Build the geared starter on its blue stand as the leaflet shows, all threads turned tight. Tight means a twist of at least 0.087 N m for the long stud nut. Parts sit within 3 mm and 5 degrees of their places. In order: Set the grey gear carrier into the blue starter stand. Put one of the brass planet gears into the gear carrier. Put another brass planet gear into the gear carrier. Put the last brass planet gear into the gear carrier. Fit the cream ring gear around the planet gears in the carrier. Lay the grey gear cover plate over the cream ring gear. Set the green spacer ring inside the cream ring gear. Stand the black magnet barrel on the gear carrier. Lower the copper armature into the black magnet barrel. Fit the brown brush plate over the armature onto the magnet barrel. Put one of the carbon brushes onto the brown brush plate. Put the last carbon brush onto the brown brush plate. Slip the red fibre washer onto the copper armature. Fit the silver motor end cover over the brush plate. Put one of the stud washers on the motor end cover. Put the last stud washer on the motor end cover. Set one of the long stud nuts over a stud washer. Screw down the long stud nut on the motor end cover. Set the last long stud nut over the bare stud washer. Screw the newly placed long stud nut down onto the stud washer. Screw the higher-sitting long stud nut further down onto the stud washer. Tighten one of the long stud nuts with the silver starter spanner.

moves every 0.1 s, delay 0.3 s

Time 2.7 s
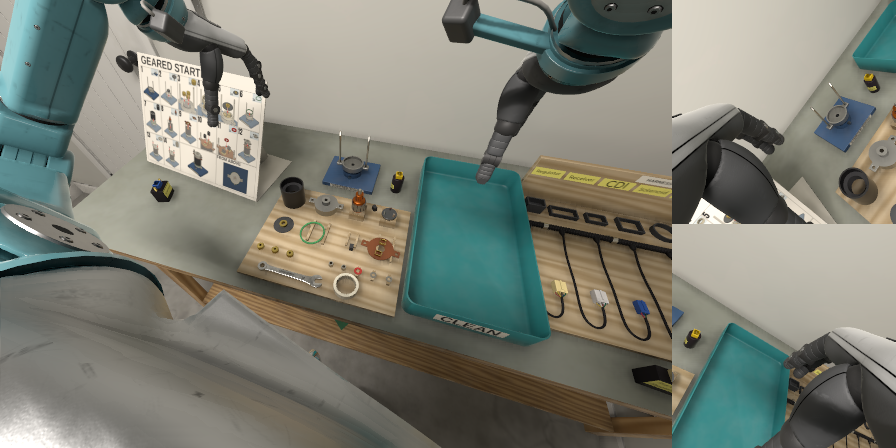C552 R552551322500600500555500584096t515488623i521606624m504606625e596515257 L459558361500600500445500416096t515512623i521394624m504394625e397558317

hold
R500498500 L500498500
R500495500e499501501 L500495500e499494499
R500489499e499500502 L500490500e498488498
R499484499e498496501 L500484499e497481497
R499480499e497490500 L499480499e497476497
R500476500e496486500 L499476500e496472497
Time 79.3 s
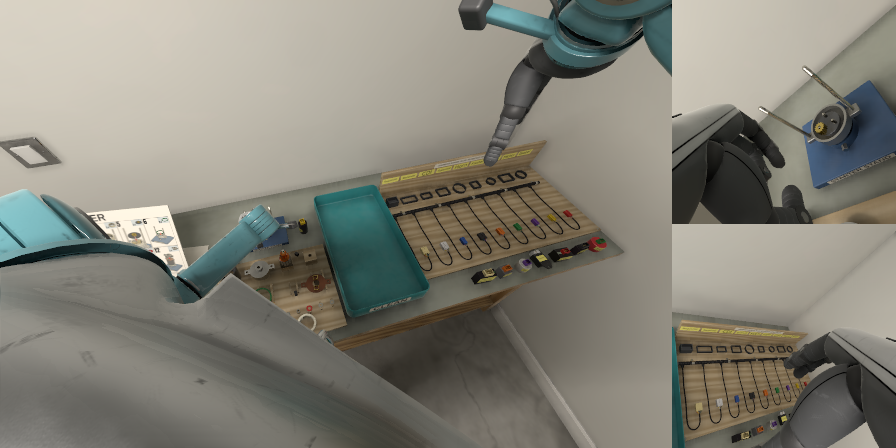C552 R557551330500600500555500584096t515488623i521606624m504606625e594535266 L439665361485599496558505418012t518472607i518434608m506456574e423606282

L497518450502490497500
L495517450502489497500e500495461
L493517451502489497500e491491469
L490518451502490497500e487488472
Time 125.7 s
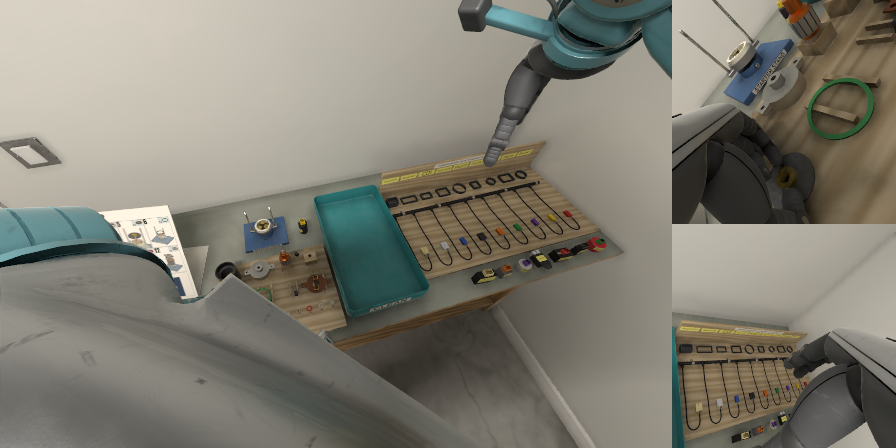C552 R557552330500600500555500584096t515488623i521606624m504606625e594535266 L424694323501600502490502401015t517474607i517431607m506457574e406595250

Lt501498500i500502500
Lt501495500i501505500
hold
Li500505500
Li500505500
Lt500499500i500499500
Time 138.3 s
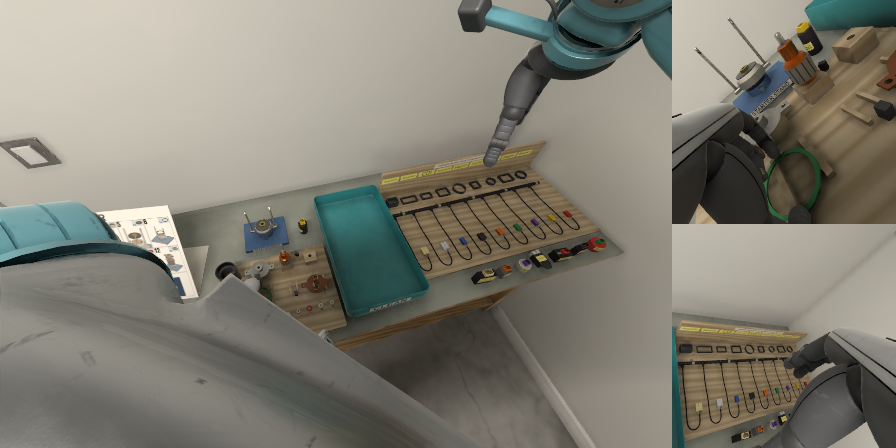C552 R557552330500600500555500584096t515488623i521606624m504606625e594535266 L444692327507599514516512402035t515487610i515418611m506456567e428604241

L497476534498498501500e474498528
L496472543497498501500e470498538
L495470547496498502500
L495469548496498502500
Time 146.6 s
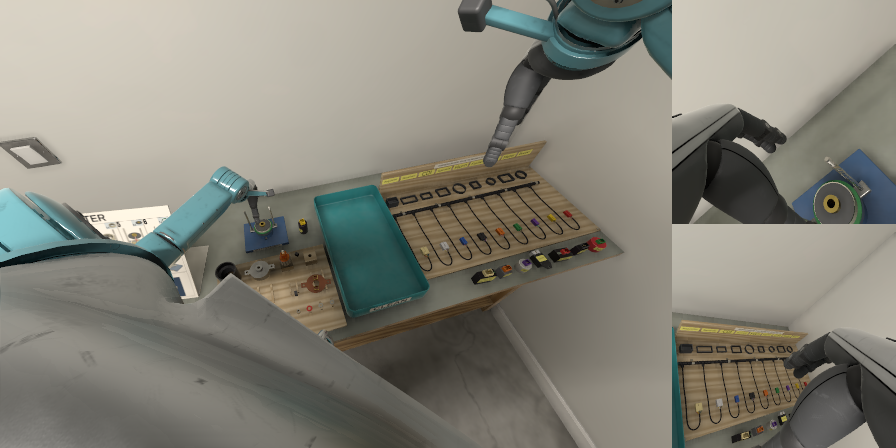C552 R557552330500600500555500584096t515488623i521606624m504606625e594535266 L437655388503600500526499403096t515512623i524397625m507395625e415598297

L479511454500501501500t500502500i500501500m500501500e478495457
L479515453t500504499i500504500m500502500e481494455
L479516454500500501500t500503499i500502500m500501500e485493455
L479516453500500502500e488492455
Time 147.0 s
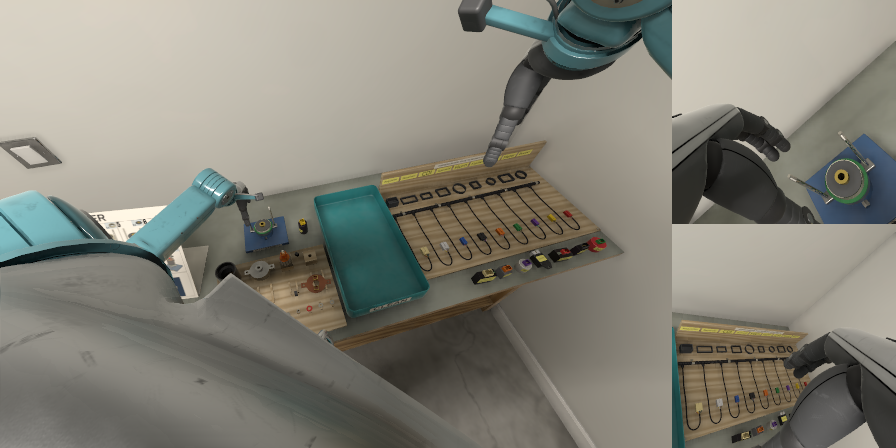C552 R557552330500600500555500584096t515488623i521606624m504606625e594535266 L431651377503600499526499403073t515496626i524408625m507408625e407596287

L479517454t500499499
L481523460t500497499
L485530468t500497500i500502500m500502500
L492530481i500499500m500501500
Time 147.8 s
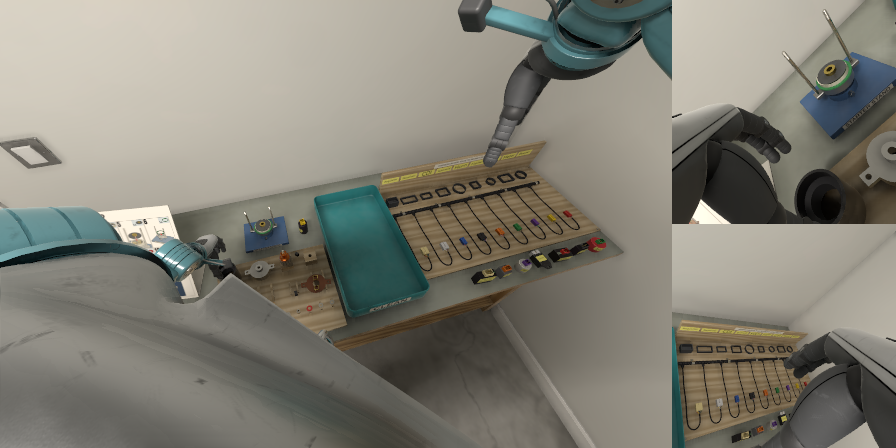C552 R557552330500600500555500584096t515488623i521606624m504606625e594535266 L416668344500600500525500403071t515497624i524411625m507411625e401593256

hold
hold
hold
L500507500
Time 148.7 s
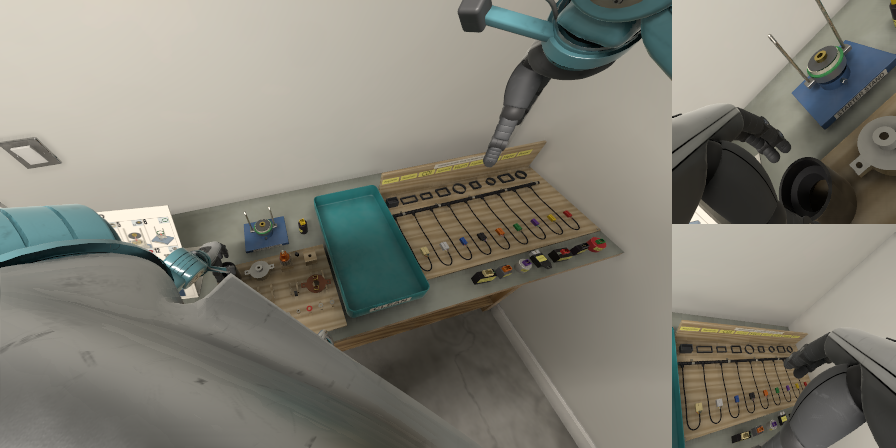C552 R557552330500600500555500584096t515488623i521606624m504606625e594535266 L416675344500600500525500403072t515497624i524410625m507410625e404595257

hold
L500501500
hold
hold
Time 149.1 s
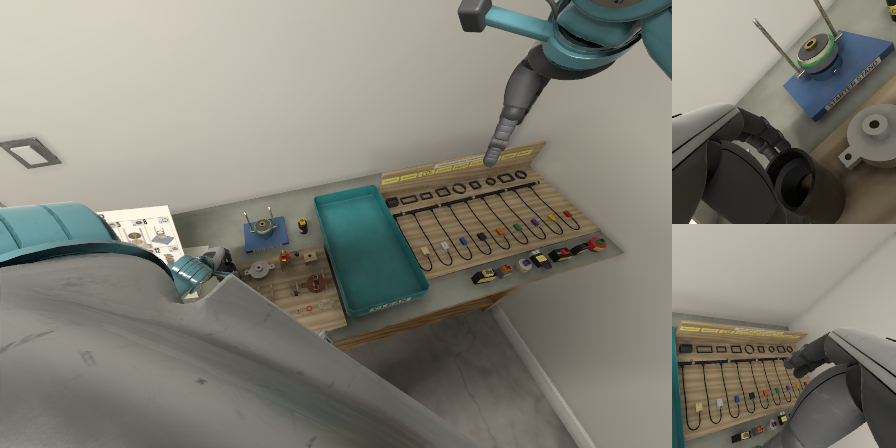C552 R557552330500600500555500584096t515488623i521606624m504606625e594535266 L417681344500600500525500403072t515497624i524410625m507410625e407598258

Lt500495500i500506500m500505500
hold
Lm500505500
Lt500496500i500505500m500505500
Lt500496500i500505500m500505500
Lt500496500i500505500m500505500
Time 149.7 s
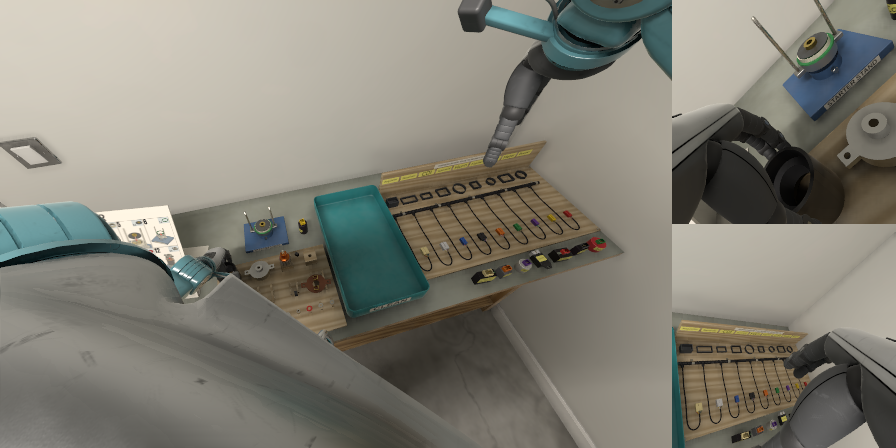C552 R557552330500600500555500584096t515488623i521606624m504606625e594535266 L417681344500600500525500403065t515494624i524414625m506413625e407598258

Lt500501500i500499500m500501500
Lt500493500i500503500m500503500
Lt501485499i499507500m500506499
Lt501478497i499510499m500509498
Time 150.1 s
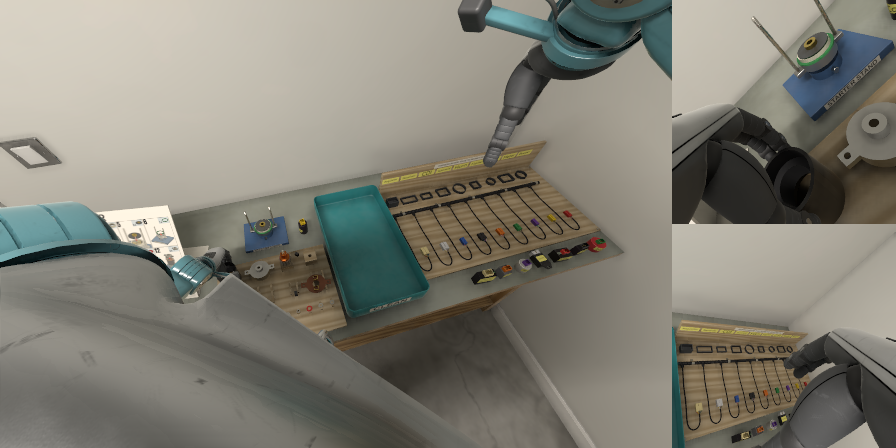C552 R557552330500600500555500584096t515488623i521606624m504606625e594535266 L417681344500600500525500403058t515491624i524418625m506418625e407598258

Lt501480498i499510499
Lt501479497i499512499m500511498
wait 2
L500495500
L501489501
L507478507
L515470512
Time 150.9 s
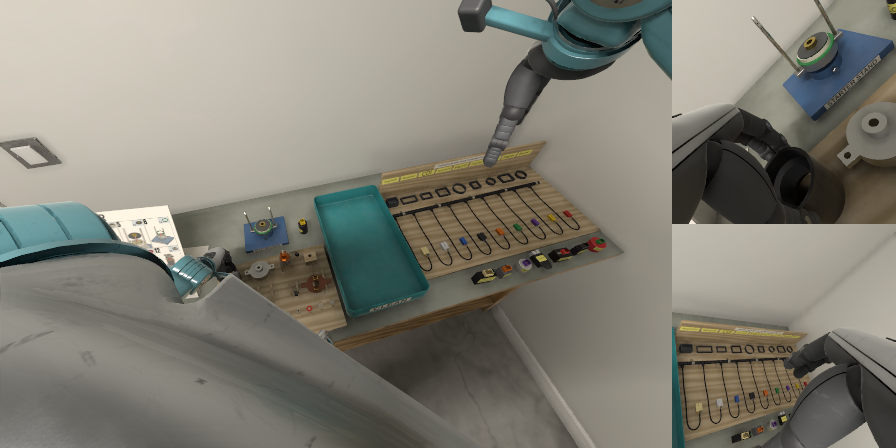C552 R557552330500600500555500584096t515488623i521606624m504606625e594535266 L417681343500600500525500403055t515489624i524419626m507419625e407598258

L525465520e498500513
L532466526e503505521
L533467531e507508528
L530468532500499500500e509508532
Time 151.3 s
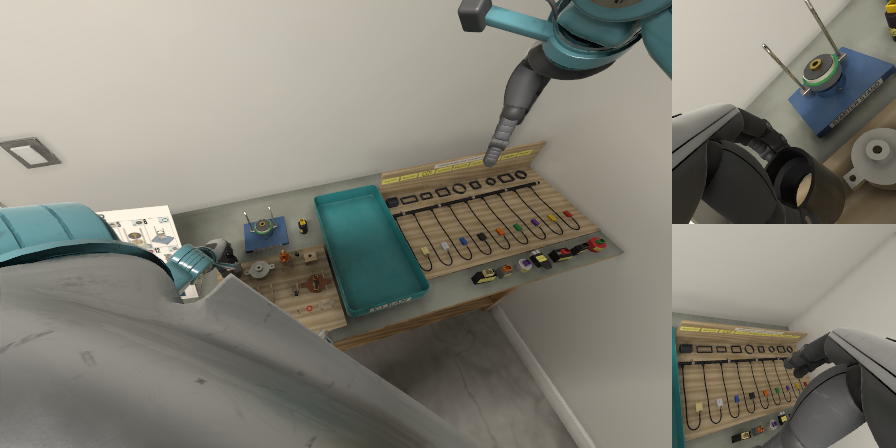C552 R557552330500600500555500584096t515488623i521606624m504606625e594535266 L421672347500600500525500403055t515489624i524419626m507419625e406597258

L524467536
L518467539
L511467542
L505468544
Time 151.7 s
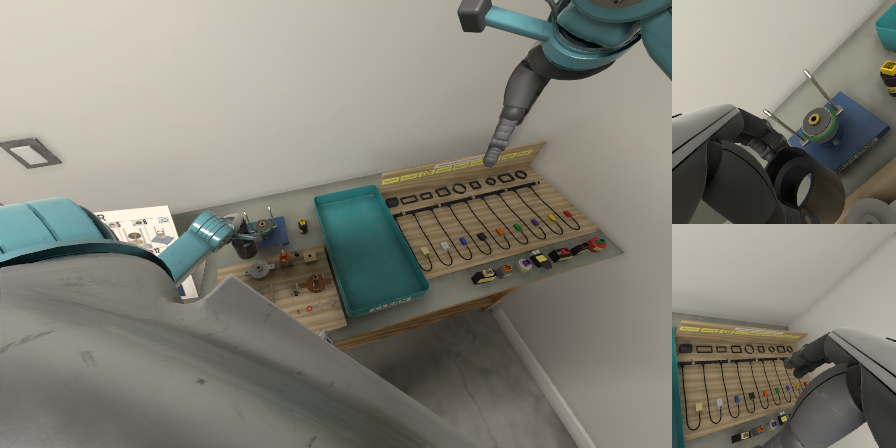C552 R557552330500600500555500584096t515488623i521606624m504606625e594535266 L434658359500600500525500403055t515489624i524419626m507419625e408600268

L500469544
L498473542
L499489530
L500505517500499500500
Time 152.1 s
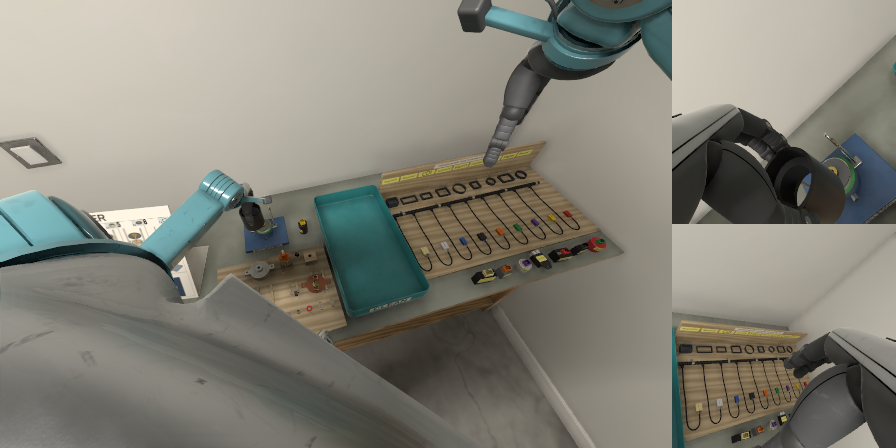C552 R557552330500600500555500584096t515488623i521606624m504606625e594535266 L438646377500600500525500403055t515489624i524419626m507419625e411599285

L500509506
hold
hold
hold
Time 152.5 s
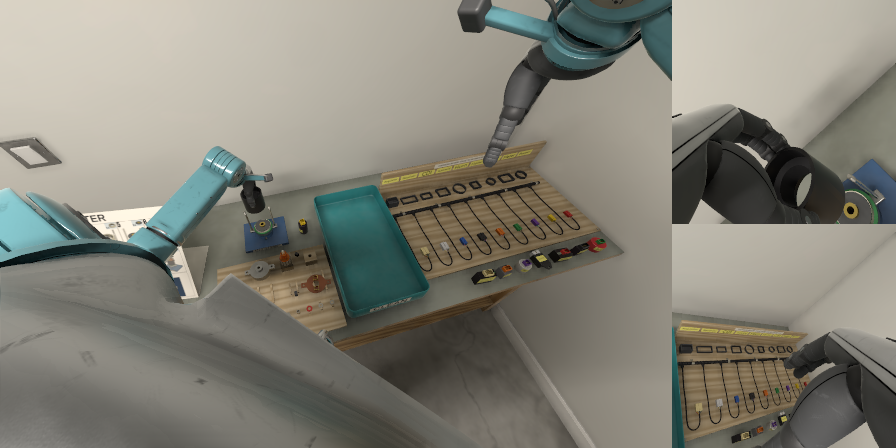C552 R557552330500600500555500584096t515488623i521606624m504606625e594535266 L437643388500600499526499403054t515489624i524419626m507419625e414597297

L499503499
L499509499501500499500
L500519499
L500527499
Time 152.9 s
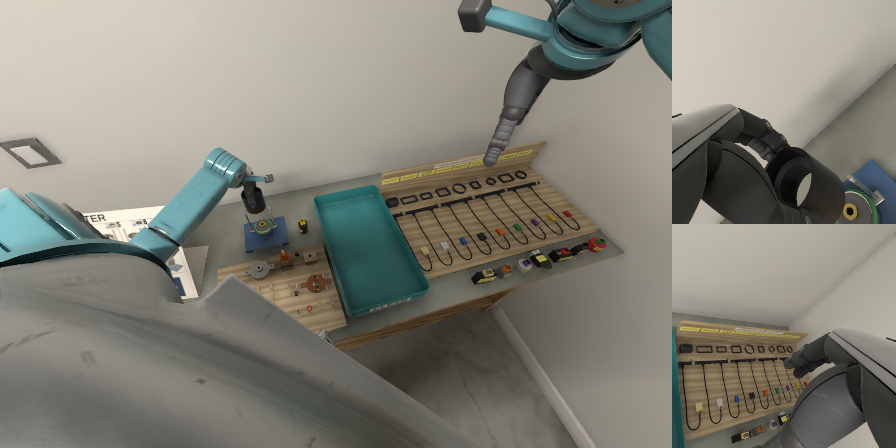C552 R557552330500600500555500584096t515488623i521606624m504606625e594535266 L437643388500600500526500403054t515489624i524419626m507419625e415597297

L500532499
L500532500
L501528500
L500520500
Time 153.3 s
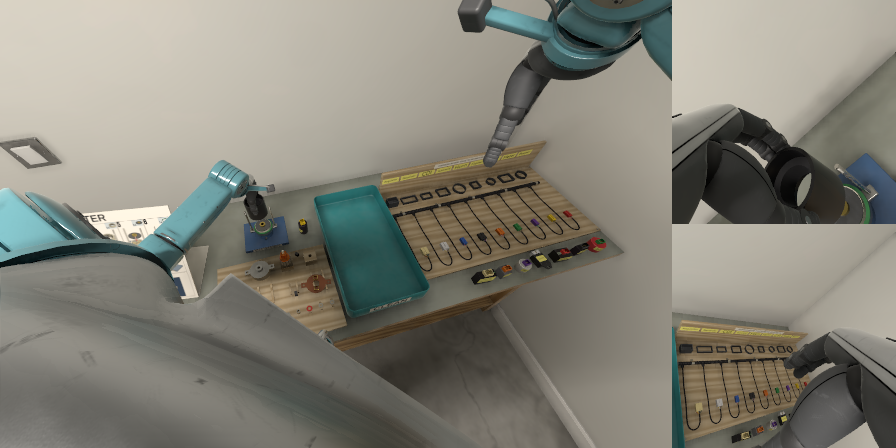C552 R557552330500600500555500584096t515488623i521606624m504606625e594535266 L437653388501600500526500403054t515489624i524419626m507419625e417599296

L500510500
hold
hold
hold
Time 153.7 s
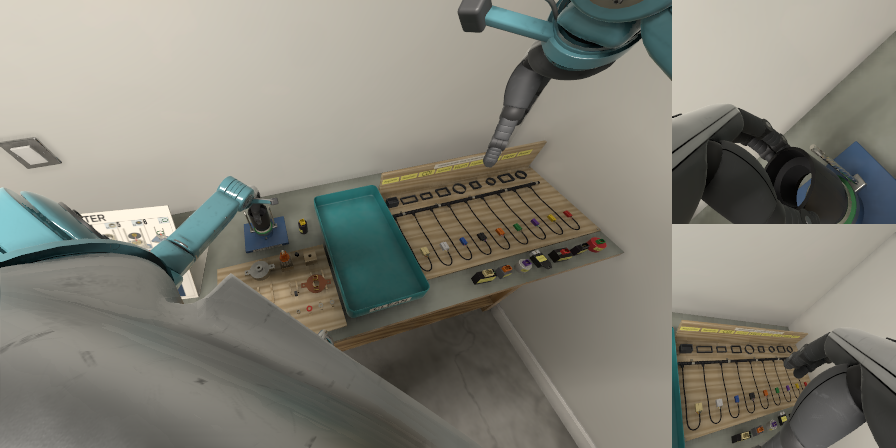C552 R557552330500600500555500584096t515488623i521606624m504606625e594535266 L437664388500600500526500404054t515489624i524419626m507419625e421601296

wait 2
L500500500
L499502500
L500504500
L500504500
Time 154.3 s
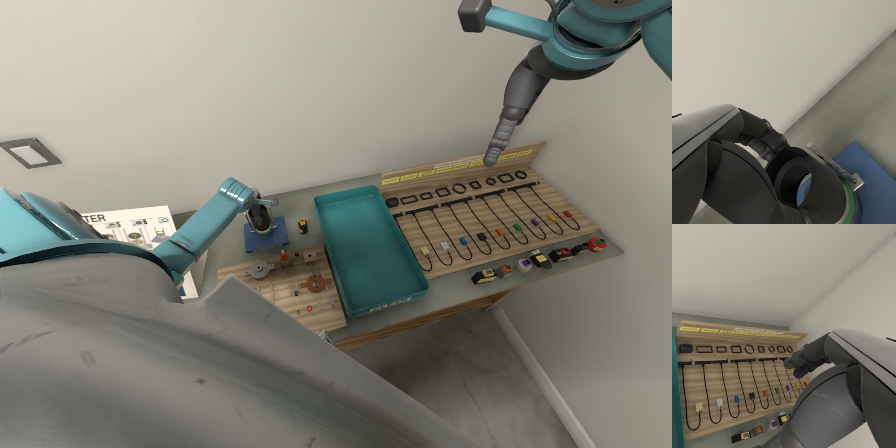C552 R557552330500600500555500584096t515488623i521606624m504606625e594535266 L437664388501600500526500403054t515489624i524419626m507419625e421601296

L500504500
L500503500
L500504499
L500504499
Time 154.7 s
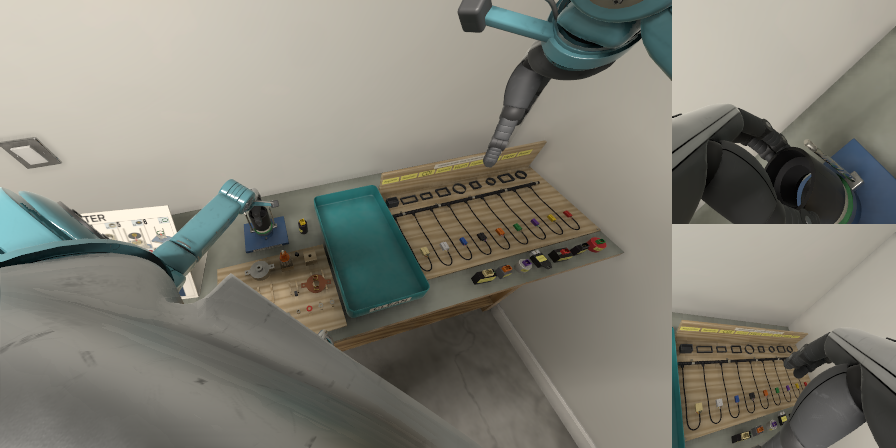C552 R557552330500600500555500584096t515488623i521606624m504606625e594535266 L437666388501600500526500404054t515489624i524419626m507419625e422601296

L500504500
L500503500
L500501500
hold
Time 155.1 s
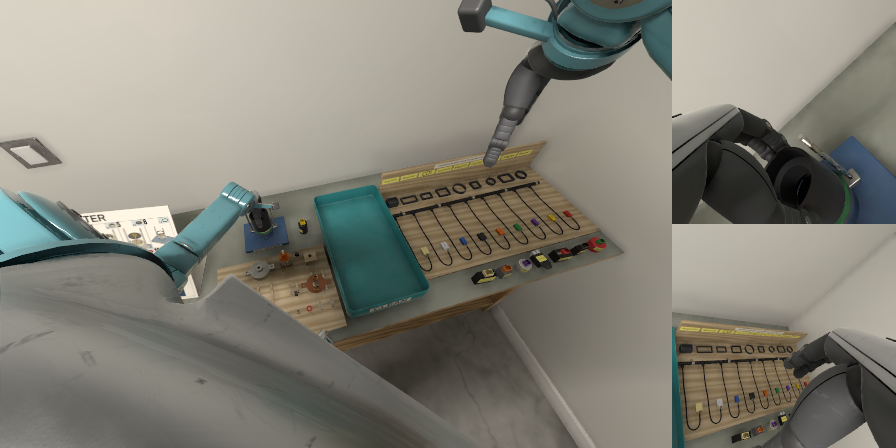C552 R557552330500600500555500584096t515488623i521606624m504606625e594535266 L437668388500600500526500403054t515489624i524419626m507419625e423602296

hold
L500500500t501484498i499508499m500507498
L500499500t500495500i500503500m500503500
Lt500501500i500499500m500499500
Lt500501500i500499500m500499500
L500498500t500501500i500498500m500498500
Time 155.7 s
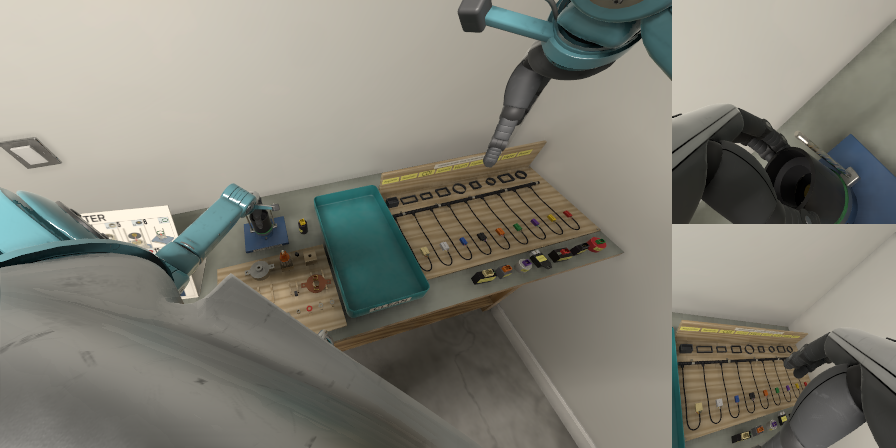C552 R557552330500600500555500584096t515488623i521606624m504606625e594535266 L437669388501600500526500403055t515489624i524419626m507419625e423602297

L500497500t500502500i500497500m500497500
L500493500t500505500i500494500m500494500
L500487499t500507500i500493500m500493500
L500477499t500504500e488495499
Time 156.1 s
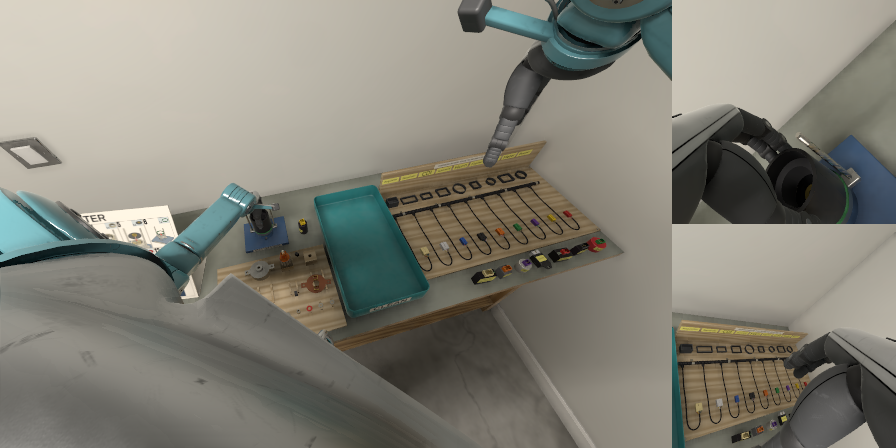C552 R557552330500600500555500584096t515488623i521606624m504606625e594535266 L437668389501600501526500403059t515492624i524417626m507417626e423602297

L499470500
L500469500
L500475500
L500486500
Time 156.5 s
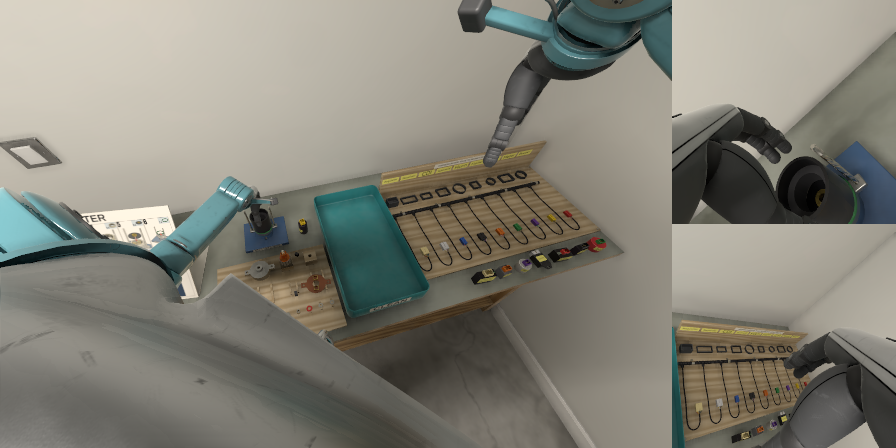C552 R557552330500600500555500584096t515488623i521606624m504606625e594535266 L437661388500600501526501403072t515497625i524410626m507410626e420601296

hold
L500500500
hold
hold
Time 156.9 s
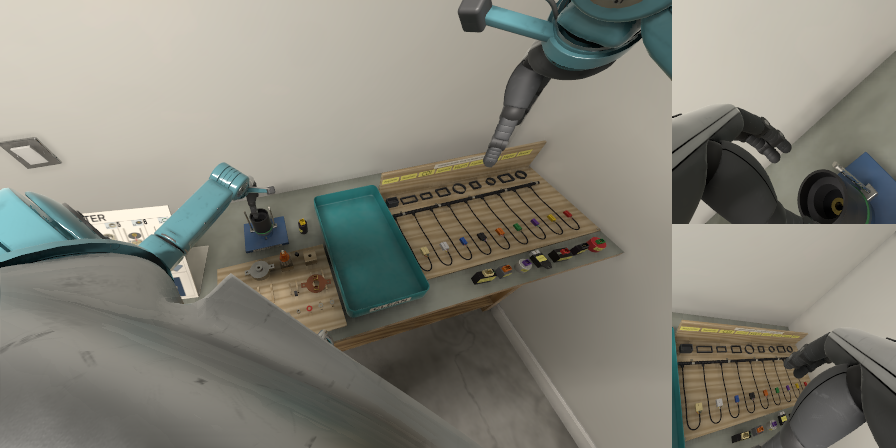C552 R557552330500600500555500584096t515488623i521606624m504606625e594535266 L436653388501600500526500404072t515497624i524410626m507410626e417599296

L506502492t500495500i500504500m500506500
L512504483t500489500i500510500m500511500
L519506474t500489500i500511500m500512500
L522507469501501501500t500489500i500511500m500512500
L524508466t500490500i500512500m500512500
L524508466t500490500i500511500m500506500
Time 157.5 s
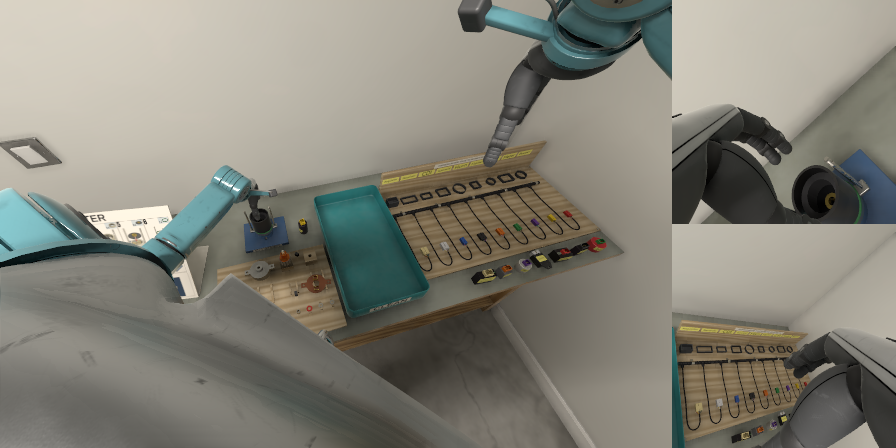C552 R557552330500600500555500584096t515488623i521606624m504606625e594535266 L439653385501600500526500404063t515493625i524414626m507415626e417600293

L524508467501500500500t500491500i500506500m500506500
L524508467t500499499i499503499m500503499
L524509467501501500500t501493498i499506498m500507498e507506476
L522511469t500499500i500502500m500501500e507505479
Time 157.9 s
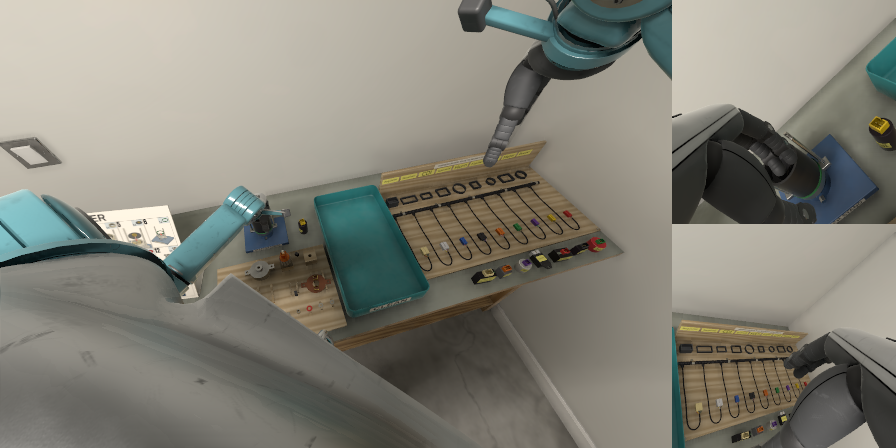C552 R557552330500600500555500584096t515488623i521606624m504606625e594535266 L448656372500600502525502403036t515480625i524428626m507429626e419604283

L514516479t500492499i500504500m500503499e507504485
L507518490t501487497i499505499m499505498e506503493
L502513497t500501500i500498500m500498500
L500505500
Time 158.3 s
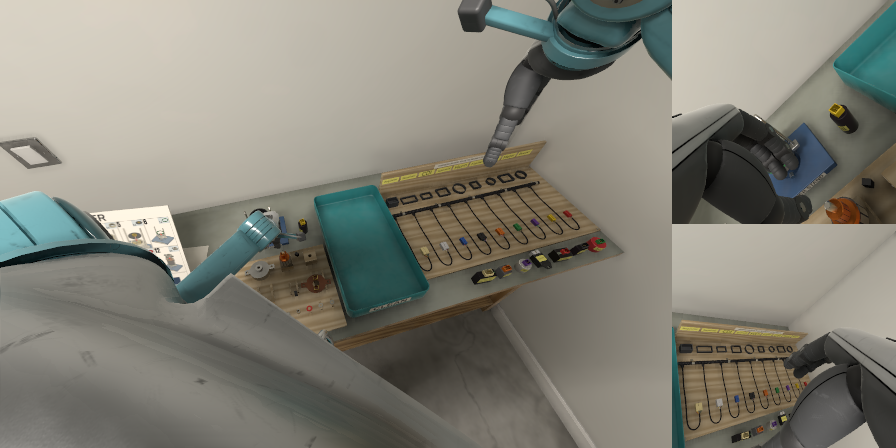C552 R557552330500600500555500584096t515488623i521606624m504606625e594535266 L458660358499600503525503403024t516474623i523434625m507434624e422607273

Lm500495502
Lm500498501
hold
L500504500
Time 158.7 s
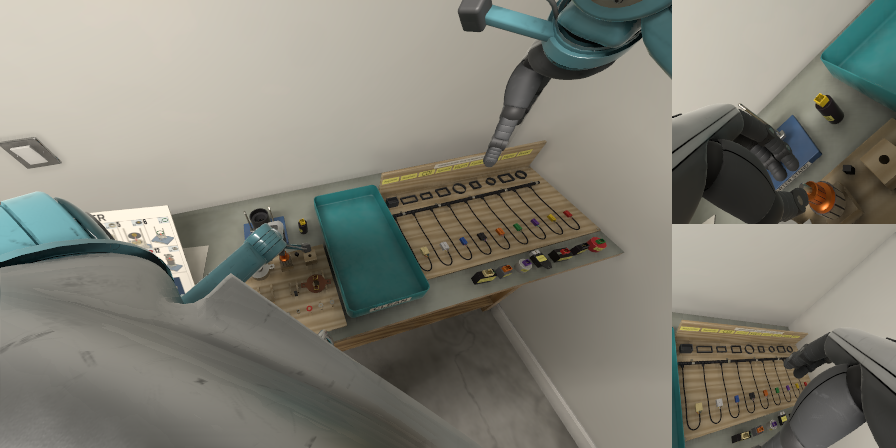C552 R557552330500600500555500584096t515488623i521606624m504606625e594535266 L460665356499600503525503403022t516471623i523434625m506434624e424608270

L500512500
L500518500
L501519500
L501516500
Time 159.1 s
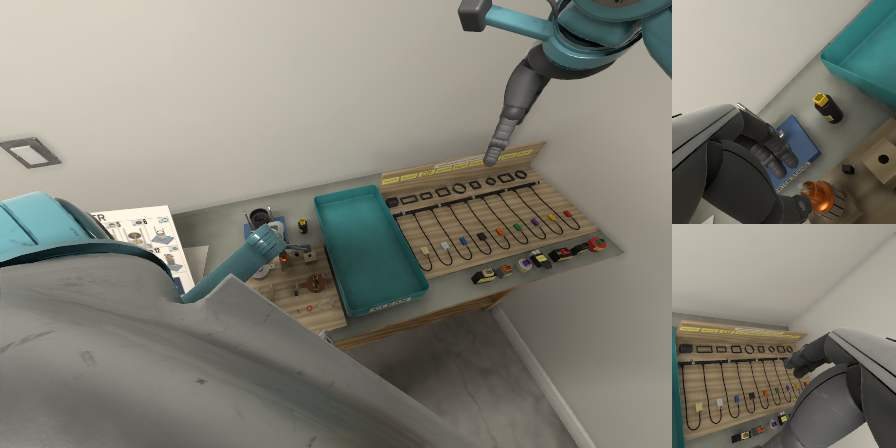C552 R557552330500600500555500584096t515488623i521606624m504606625e594535266 L460666356500600503524503403027t515474624i524432625m506432625e424608271

L500511500
L500507500
hold
hold
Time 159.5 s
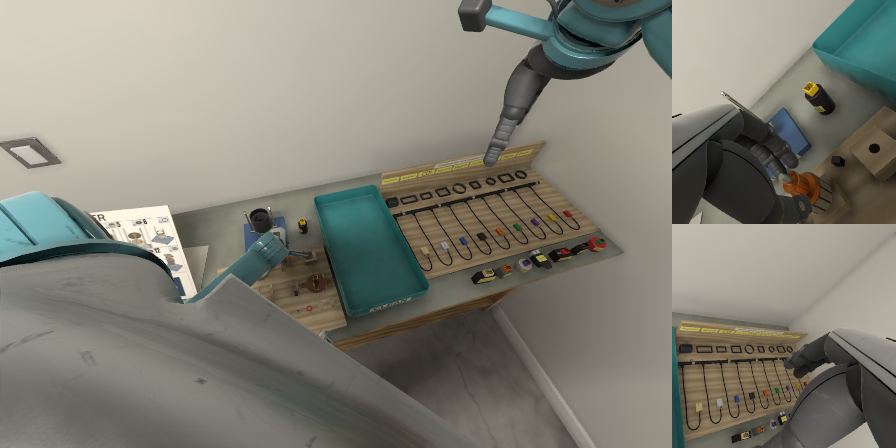C552 R557552330500600500555500584096t515488623i521606624m504606625e594535266 L460673356500600503524503403027t515474624i524432625m506432625e426609271

hold
Lt500497500i500504500m500505500
hold
Li500504500m500505500
Lt500497501i500504500m500505500
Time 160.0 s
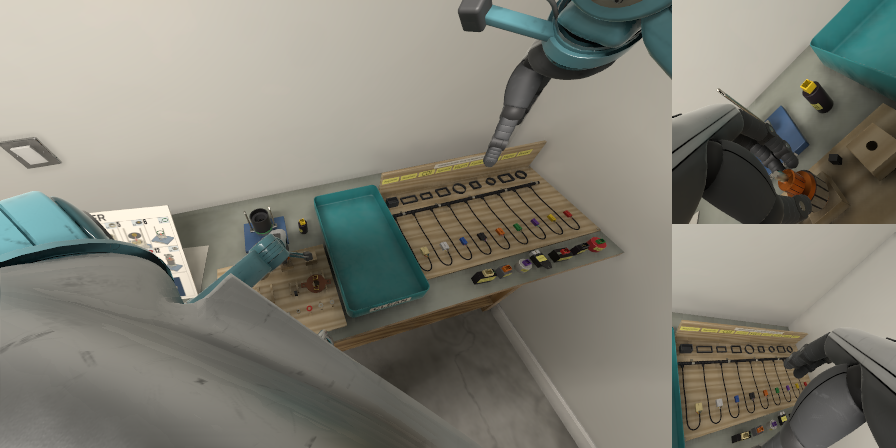C552 R557552330500600500555500584096t515488623i521606624m504606625e594535266 L460675356500600503525503403027t515474624i524432625m506432625e427609271

Li500504500m500505500
Lt500497500i500504500m500501500
Lt500495500i500505500m500499500
Lt500499500i500505500
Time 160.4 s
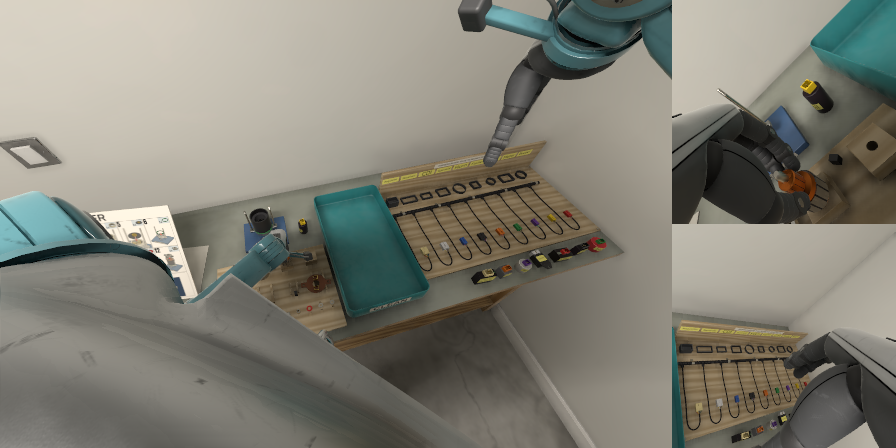C552 R557552330500600500555500584096t515488623i521606624m504606625e594535266 L460675356500600503525503403018t515471624i524437625m506438626e427609271

Lt500494499i499502499m500504499
Lt502484494i498507497m499510496
Lt503474490i498511495m499513494
Lt502479492i498510496m499510495
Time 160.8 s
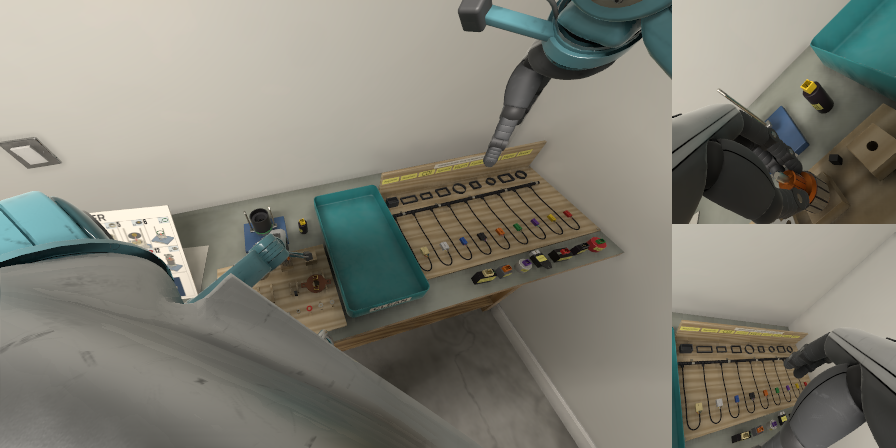C552 R557552330500600500555500584096t515488623i521606624m504606625e594535266 L460675356500600503525503403015t515469625i524440626m506438626e427609271

Lt502481493m500510496
hold
hold
hold
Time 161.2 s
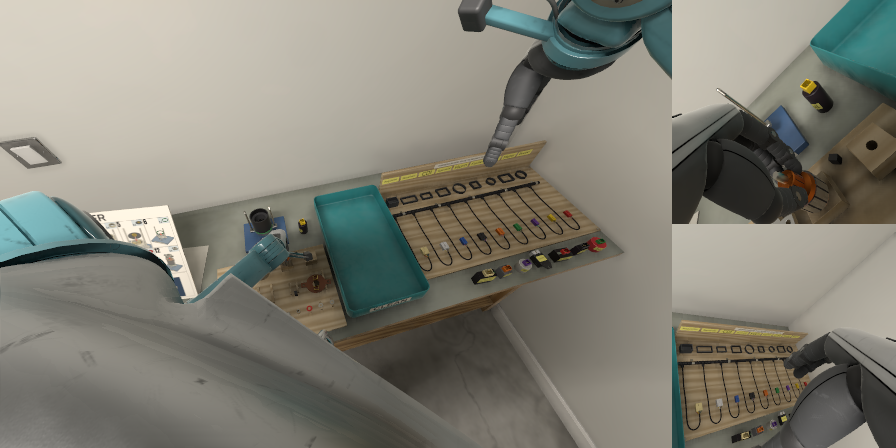C552 R557552330500600500555500584096t515488623i521606624m504606625e594535266 L460675356500600503525503403011t515467624i524441625m506440625e427609271

hold
hold
hold
hold
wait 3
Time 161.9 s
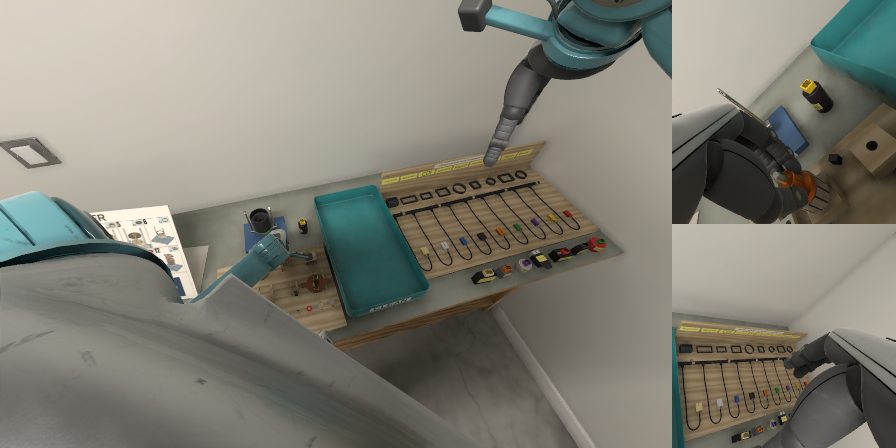C552 R557552330500600500555500584096t515488623i521606624m504606625e594535266 L460675356500600503525503403011t516467624i523441625m506440625e427609271

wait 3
L500490500
L500480500
L500473500t502479492i499511496m499511495
L498471502t501481493i499510496
L491470511t502478492i498511496m500512495
L484470522t502476490i497512495m500513494e486492520
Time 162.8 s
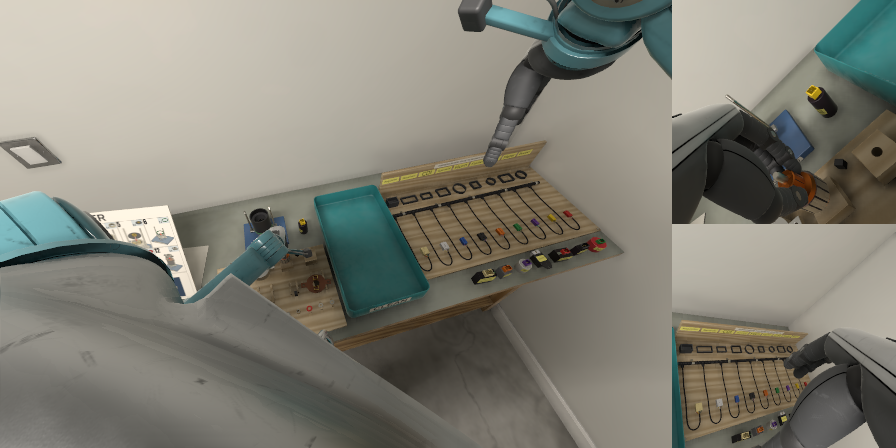C552 R557552330500600500555500584096t515488623i521606624m504606625e594535266 L460670356500600503525503403011t515467624i523441625m506440625e426609270

L478468532t503473488i497513495m500514493e484490527
L475465536500499500500e485489530
L474464537m499515493e486488530
L474464536i497514495e487486530
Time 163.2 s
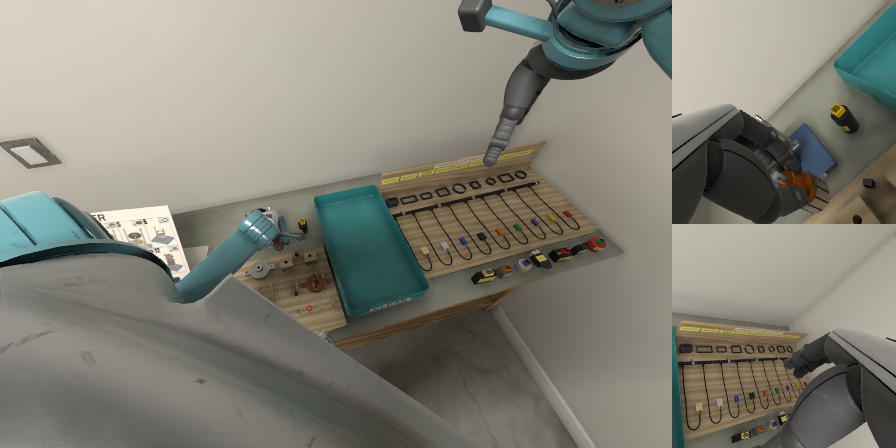C552 R557552330500600500555500584096t515488623i521606624m504606625e594535266 L456658362500600503525503403011t515466624i524441625m506440625e422607274

L474464536e488485530
L474468535501499501500e491485529
L479488528
L486510520
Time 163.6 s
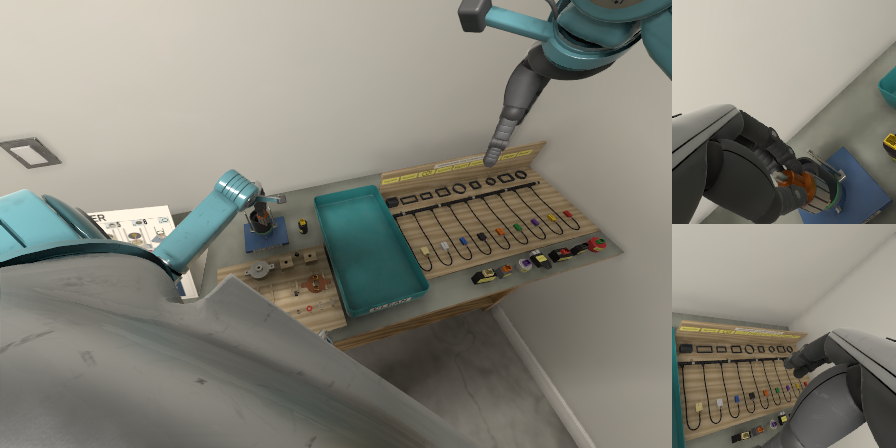C552 R557552330500600500555500584096t515488623i521606624m504606625e594535266 L445643377500600503525503403010t516466624i524441625m506440625e416602286

L493523510
L498524503
L500516499
hold
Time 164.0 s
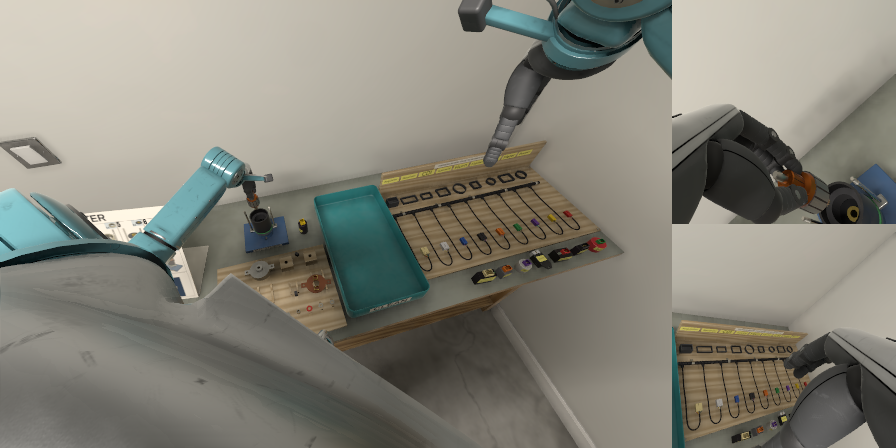C552 R557552330500600500555500584096t515488623i521606624m504606625e594535266 L437641388499600503526503404010t515466624i524441625m506440625e414598295

hold
hold
L501500500501500501500
L501503500502500501500
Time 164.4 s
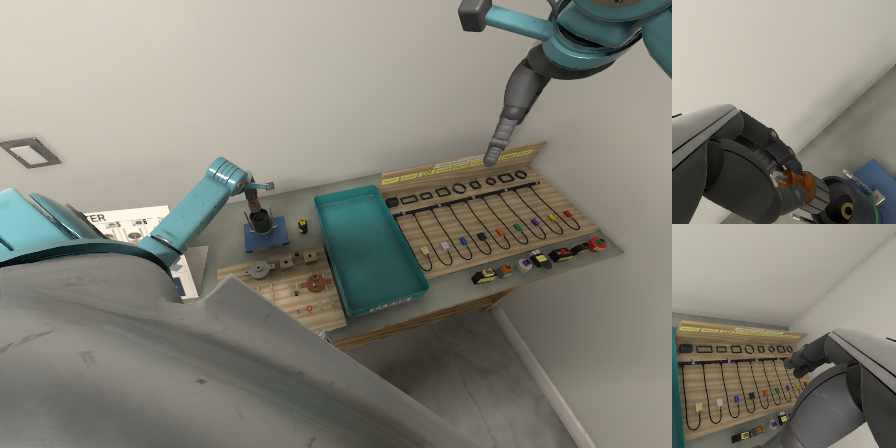C552 R557552330500600500555500584096t515488623i521606624m504606625e594535266 L437646388499600504526504404010t515466624i524441625m506440625e416599295

L501510500502500501500
L501516499501500501500
L501519500
L500520500
L500519500
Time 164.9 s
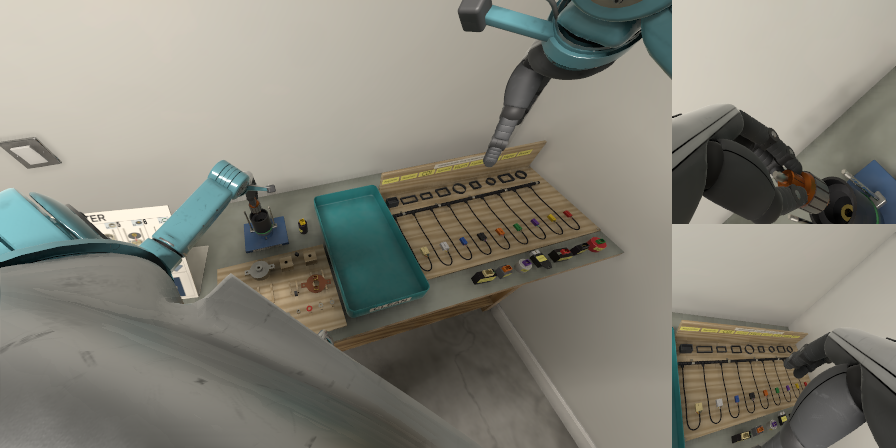C552 R557552330500600500555500584096t515488623i521606624m504606625e594535266 L437648388498600505526506404010t515466624i524441625m506440625e416600294

L500516499
L500509500
hold
hold
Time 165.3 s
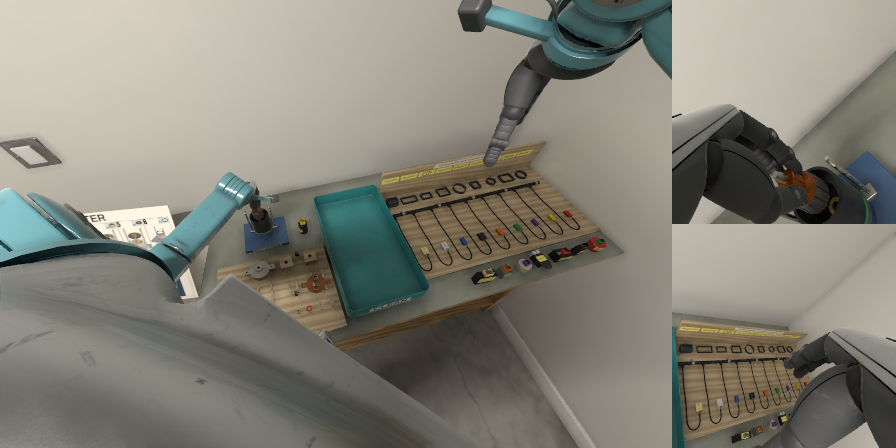C552 R557552330500600500555500584096t515488623i521606624m504606625e594535266 L437657388497600506526506404010t515466624i524441625m506440625e419601293

hold
L500500499
L500502499
L500504500t502474489i497514494
L500504500
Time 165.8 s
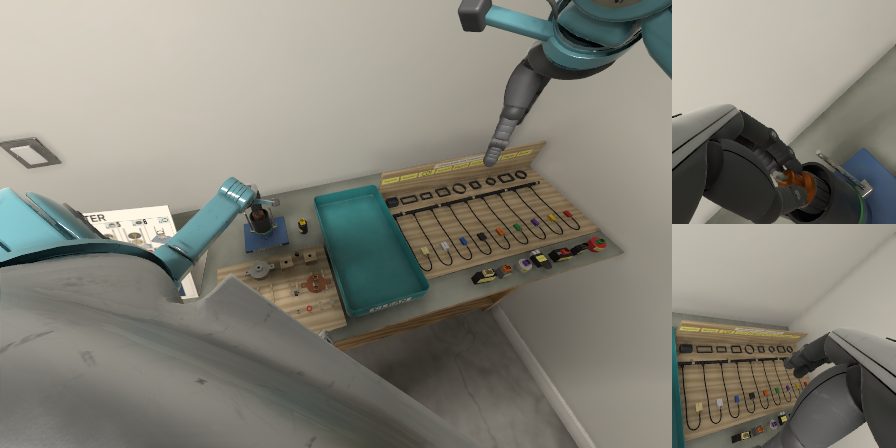C552 R557552330500600500555500584096t515488623i521606624m504606625e594535266 L437660388497600506526506404010t515466624i524441625m506440625e420602293

L500504500
L500499500
hold
hold
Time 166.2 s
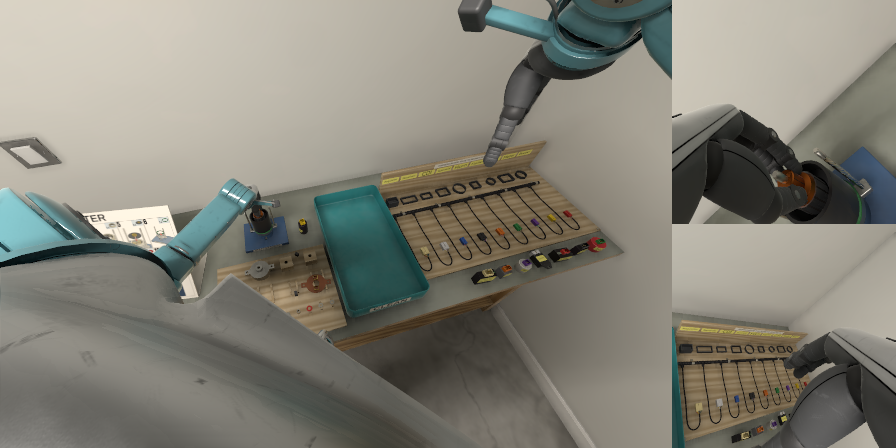C552 R557552330500600500555500584096t515488623i521606624m504606625e594535266 L437661388497600506526507404010t515466624i524441625m506440625e421602293

hold
hold
hold
hold
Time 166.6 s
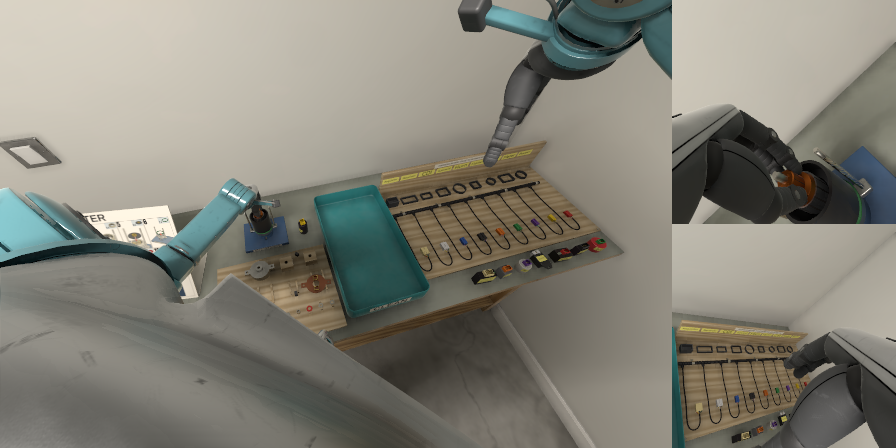C552 R557552330500600500555500584096t515488623i521606624m504606625e594535266 L437661388497600506526506404010t515466624i524441625m506440625e421602293

L499499499
hold
hold
L500500499
L501500499
